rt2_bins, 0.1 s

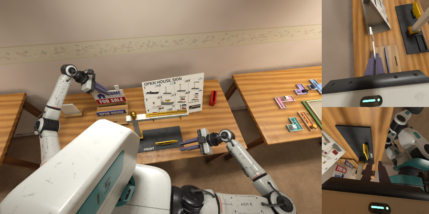R 315 -236 147, -11 75 -66, -99 -14 0, 21. L 595 270 204, 13 -50 -86, -97 -26 0, 4. Base. Camera 67 -122 1008, 50 4 -87, 11 -99 2

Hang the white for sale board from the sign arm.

0 128 128 131 129 128 129 213 127 126 130 127 128 129 254 128 128 128
